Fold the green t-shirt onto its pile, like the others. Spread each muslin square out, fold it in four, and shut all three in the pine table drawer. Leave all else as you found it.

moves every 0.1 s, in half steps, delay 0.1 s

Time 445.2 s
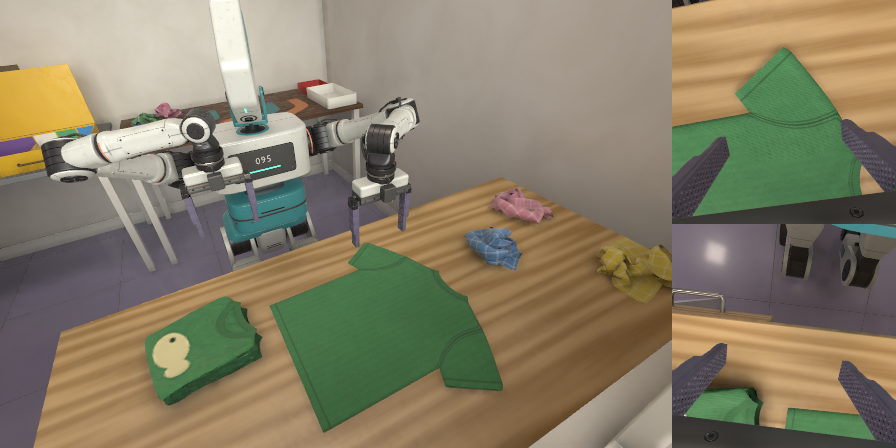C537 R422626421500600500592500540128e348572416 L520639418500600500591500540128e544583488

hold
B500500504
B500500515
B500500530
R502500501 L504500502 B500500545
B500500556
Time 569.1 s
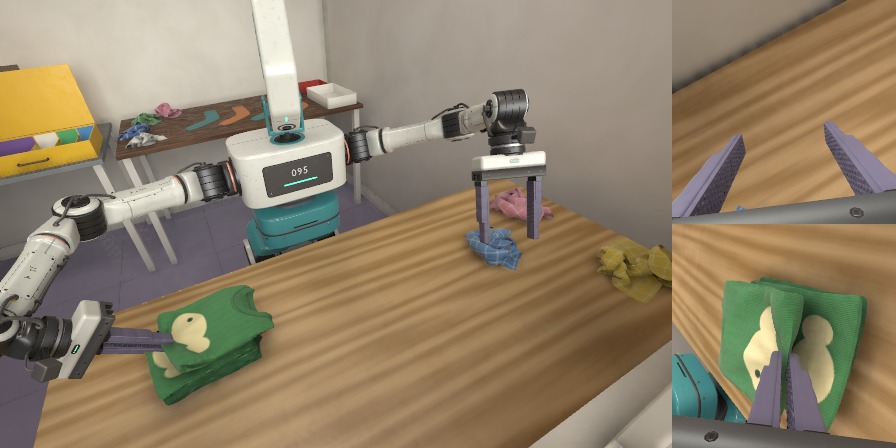C537 R403647349558570541443571459006e354597396 L582616379503588453400500494091e583589479

R483518489503500495500
R485516490503500495500
R489512490
R489512490504500497500
R490510493
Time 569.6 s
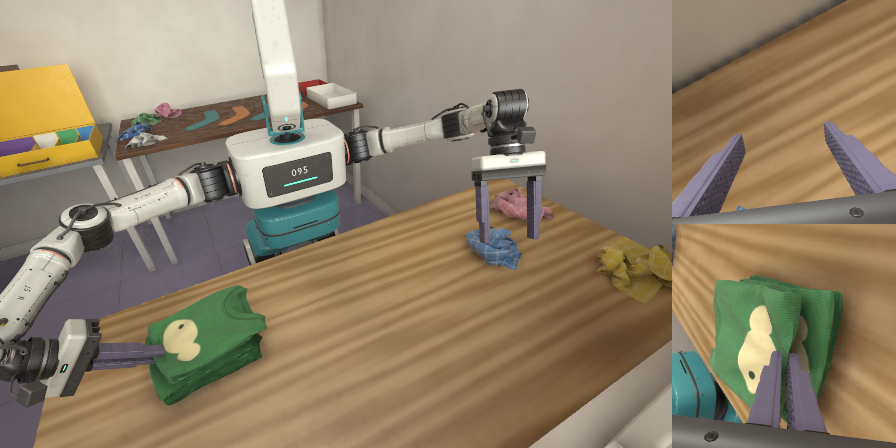C537 R399651346561566544446575461006e359601391 L582616379503588453400500494091e583589479

R493508496501500498500
hold
R498504499
hold
hold
R496500498498500504500
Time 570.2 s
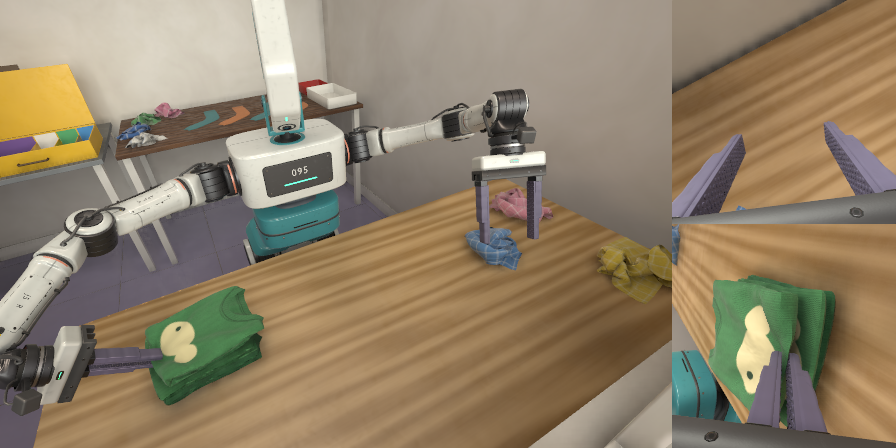C537 R398652345562564545448577462007e361603390 L582616379503588453400500494091e583589479

R496496496497500505500
R494494495496500507500
R491496495495500506500
R488498496495500506500
R487500495495500506500
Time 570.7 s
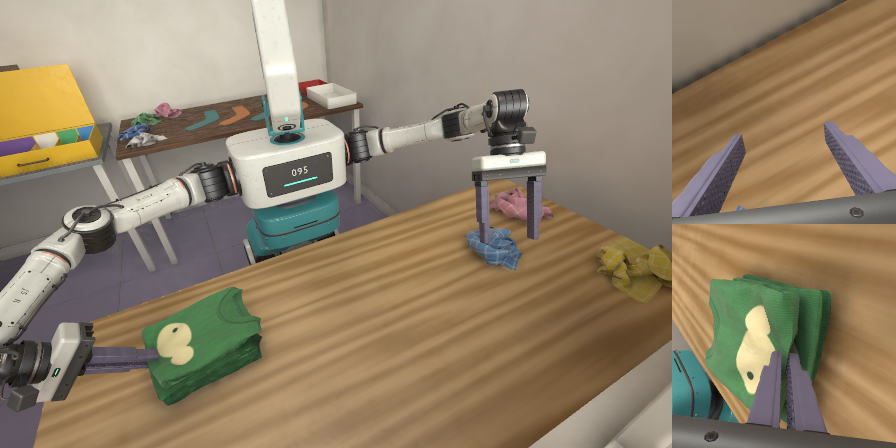C537 R396652344559568543444573460007e361601390 L582616379503588453400500494091e583589479

R488500494495500506500
R488500496497500505500
hold
hold
hold
R498498499499500502509
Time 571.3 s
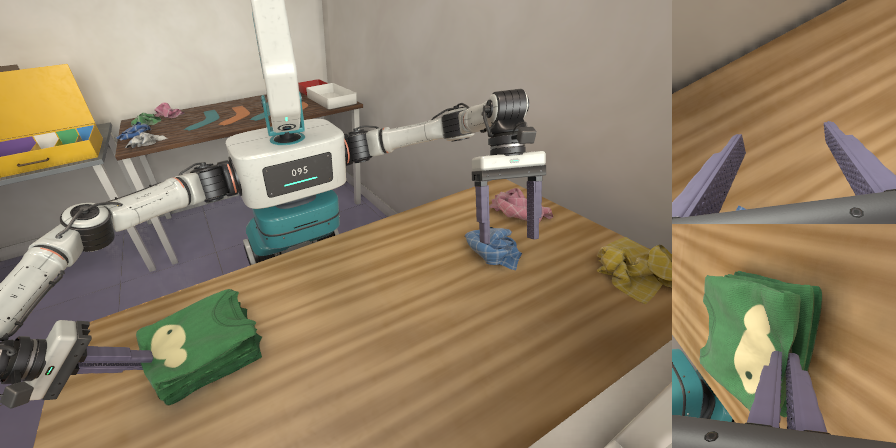C537 R394651343556572541441570458007e360600391 L582616379503588453400500494091e583589479

R498494499496500503517
R498492499496500504500
R498492499
R500496500499500502500
hold
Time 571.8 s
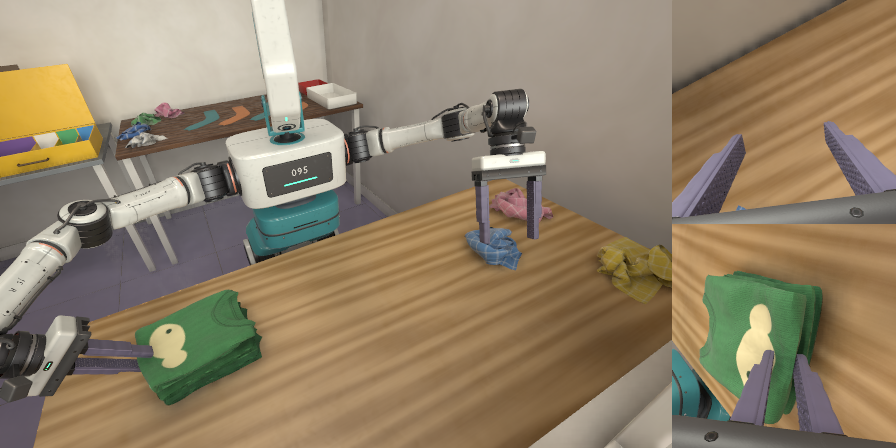C537 R393650343555574539440567457024e359598392 L582616379503588453400500494091e583589479

R500500500499500502500
R496500498498500504500
R492498494495500506500e500484504
R489498490493500510500e501484503
R486496488491500513500e496492503
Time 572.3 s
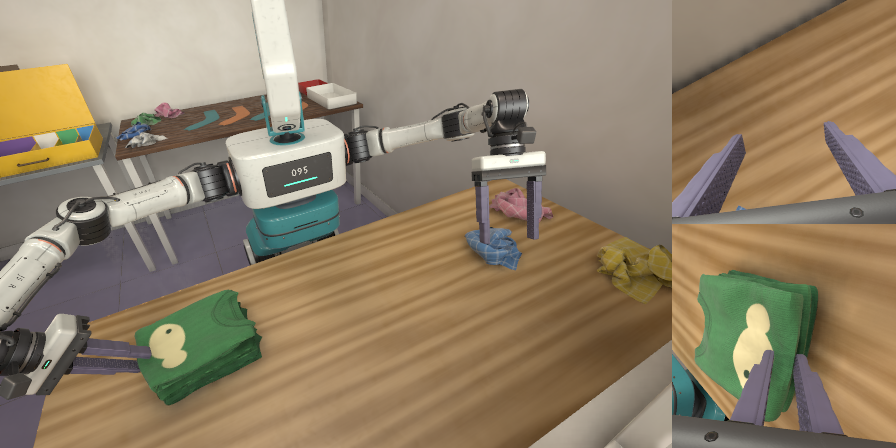C537 R392650342552577537437563455024e358597392 L582616379503588453400500494091e583589479

R480494486490500515503e495494506
R478490486487500516500
R479484487486500518505
R480476490486500518500
R479468492486500518500
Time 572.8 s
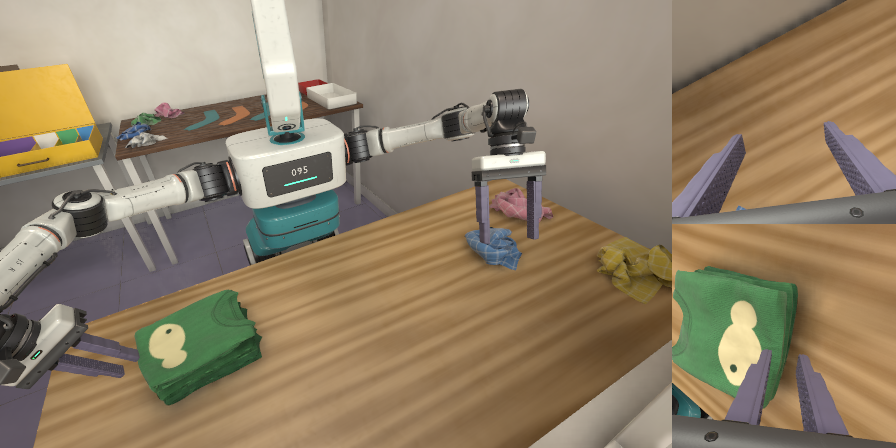C537 R387647339539588528429548449029e357593395 L582616379503588453400500494091e583588479

R482462495488500519500
R487460500488500519505
R490460506489500517500
R490462511490500515503
R491464513491500513500
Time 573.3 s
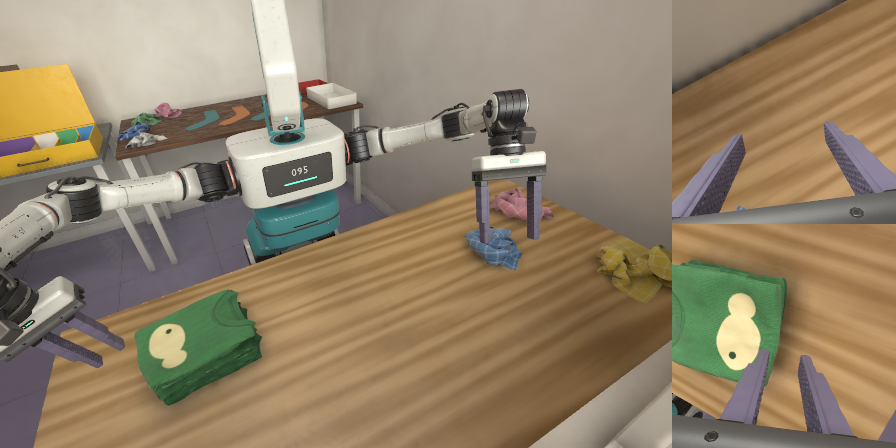C537 R383636339524596517422529445037e354588399 L582616379503588453400500494091e583588479

R490466515492500512500
R491468518493500510500
R495470520493498510503
R495476518494498508500
R497482514496500507500
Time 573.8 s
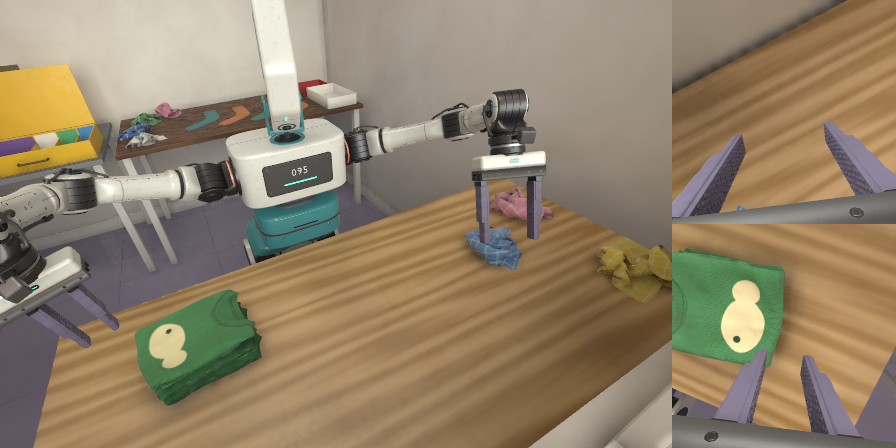C537 R381627343513599509420516442040e349585404 L582616379503588453400500494091e583588479

R498490508
hold
hold
R508498502498500499503 L512500504498496499500
R517496506495498497506 L527502509496490498503
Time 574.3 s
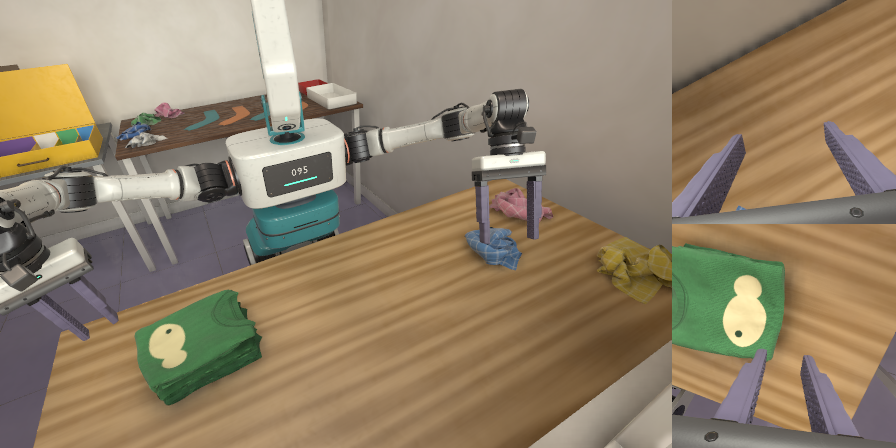C537 R381626345511599508419514442040e348585405 L582616379503588453400500494091e583588479

R524496510494498495500 L537504514496488498500
R526496511492498494510 L541504516496486496506
R530496511491496495500e488502514 L547504517496482496500
R534494513491496495506 L553502520493480496503
R537492514490496493500 L558504523493480496500
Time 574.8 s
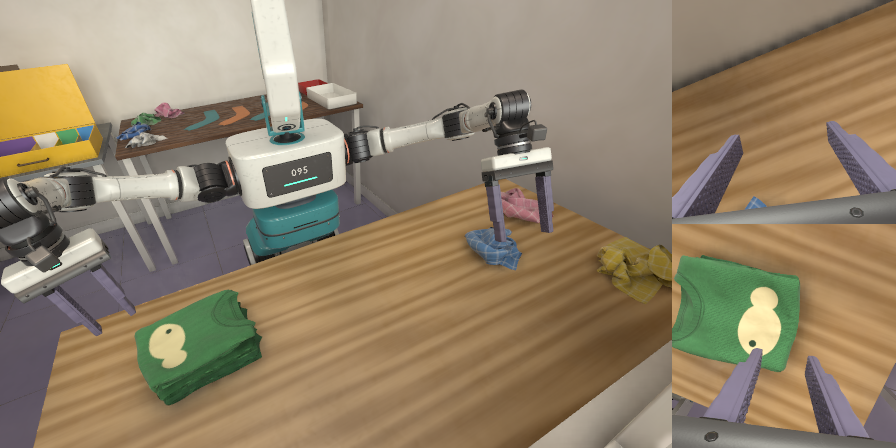C537 R388624348515599501422512439056e345586408 L594616384513586450402502480100e585590484

R539494515488496492505 L562506524494478495504
R543492517488496492500 L566506524492476494500
R546492516487496491506 L570506526492474494503
R547490517487496491500 L572506530492472494500
R548492520487494491507 L575506529492472494504
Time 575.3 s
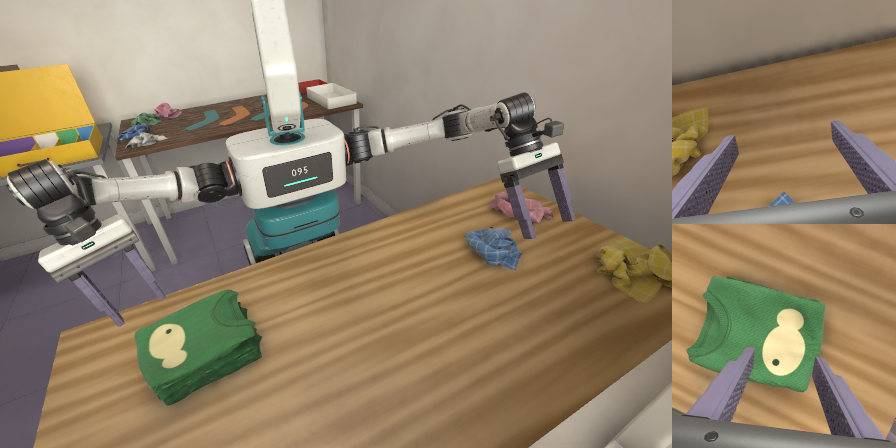C537 R400622352522597490425510435066e342589411 L612618390528581449409505458107e588594493

R550490521487494491500 L577506530491472495500
R549490518487496491506 L578506533491472495504
R549490518487496491500 L578506533490472493500e503508524
R548492520487494491505 L576506532490474493504e503504521
R546492519487494491500 L572504530492474494500
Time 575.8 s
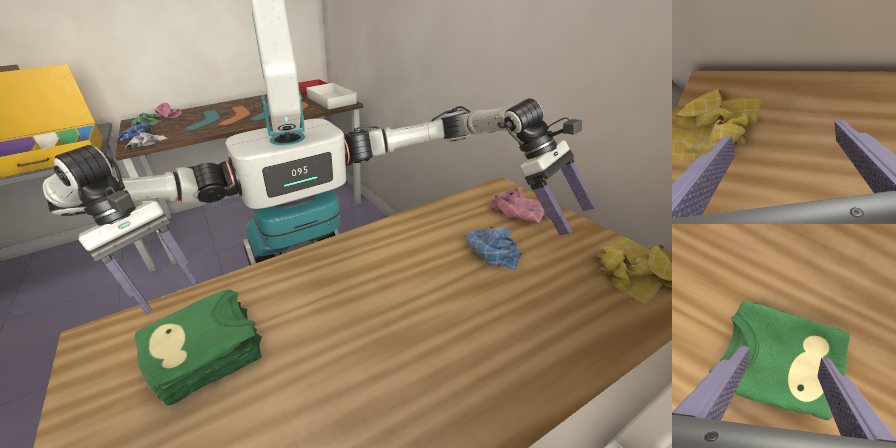C537 R413620357530593478428507431085e340592413 L633620399545575452424504435119e589597500

R546490519487494491505 L570504531492474494503
R546492516487496491500 L567506527492474494500
R541492516488496492505e500510496 L564506528492476494503
R537492514490496493500 L559504525494478495500
R536494514490496493503 L553504524494480495500
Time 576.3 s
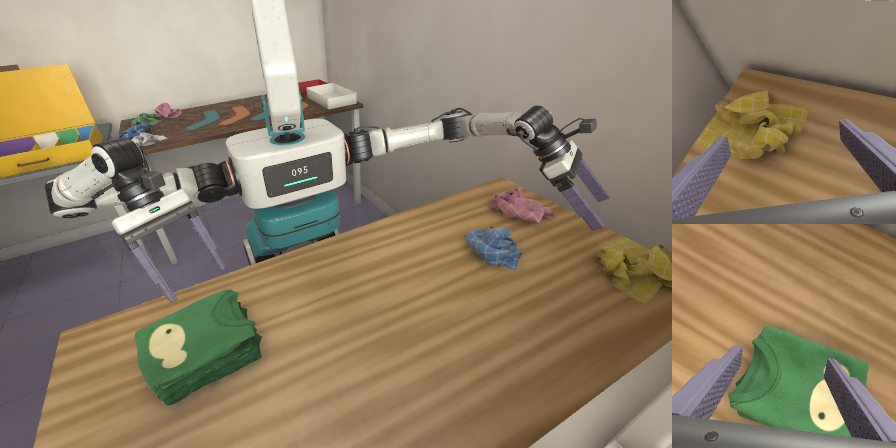C537 R425617362537587468432503427094e340593413 L651621407560569459441502419124e590599502

R531492514492496494500 L547502522494482495500
R528494512494496495503 L544502520496484496504
R524496510493498496500 L537502516496486498500
R519496507493498496500 L528502512496490498500
R512496504 L517500506
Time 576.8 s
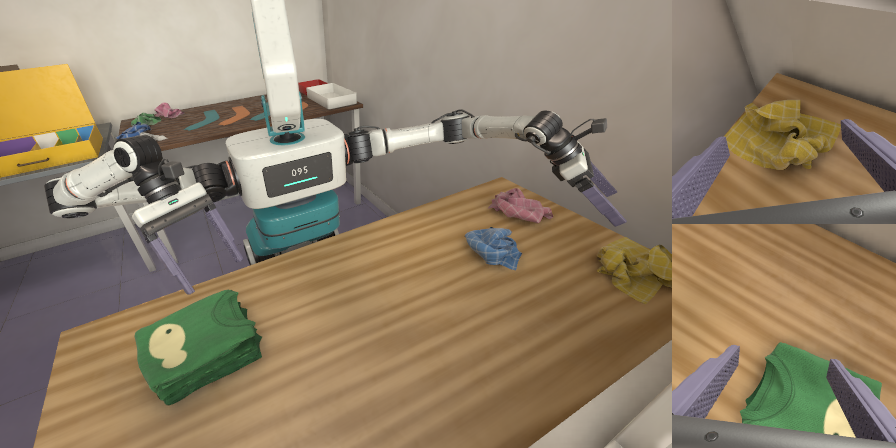C537 R433616365542583463434500425100e340593412 L663622412568565466455500411128e590600502

L505500503
hold
hold
L507508504501498498494
L518516509499498497485
L525522513499498497500
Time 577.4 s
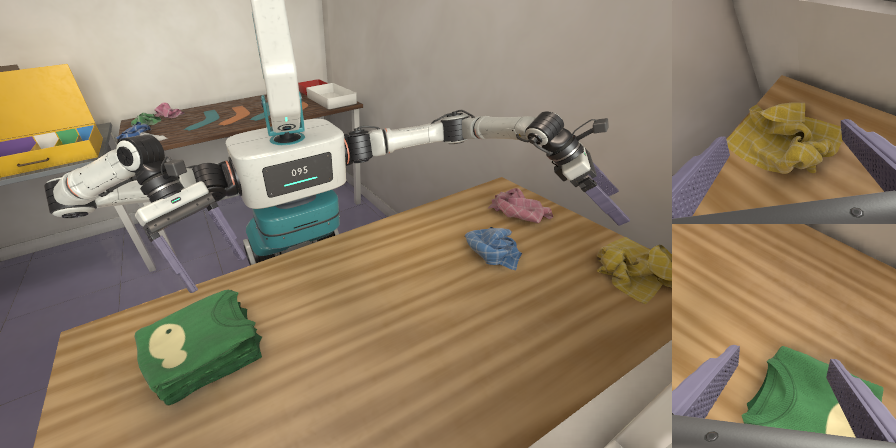C537 R434616365543582462434500425100e340593412 L665622413569564466456500410128e590600502

L530522515497496496474
L535528515
L538532517497498496487
L542534519498496495500
L545536523498496495487
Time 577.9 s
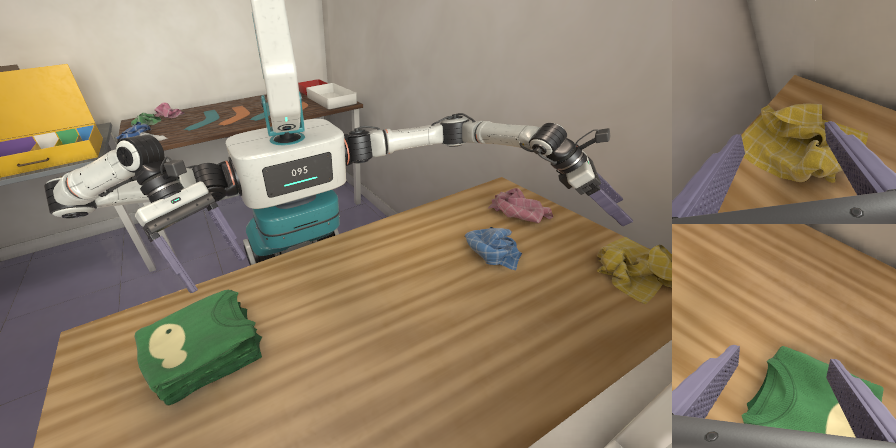C537 R434616365543582462434500425100e340593412 L674629417571562467458500409089e590603504

L546538523498496495500e500504504
L547538522498496495487e500506500
L546534519498496495500
L544536520498496495488
L543534522498496495500
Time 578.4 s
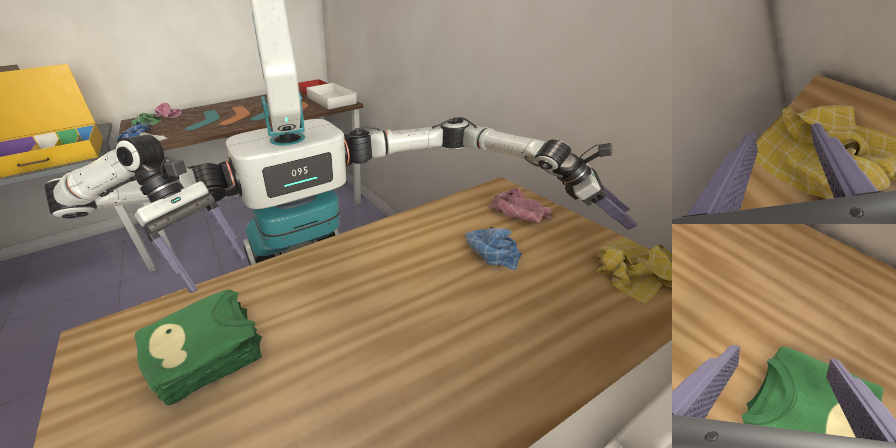C537 R434615365543582462434500425100e340593412 L686640423575558469462500408062e590606504

L539532520498496495492
L536530518497498496500
L530526515497498496494
L525520513
L520516510499498497500
